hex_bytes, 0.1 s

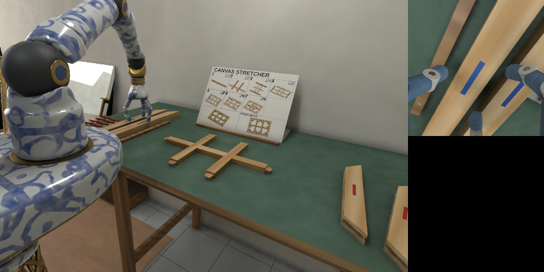R -279 351 1059, 1 100 -2, -85 2 53, 80, tips 0 -47 146, 42 24 146, -42 24 147. Base. Camera 404, 1 38 92, 100 -3 0

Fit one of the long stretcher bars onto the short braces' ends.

7F98008418008008006F9800800800800800800800800800800800800
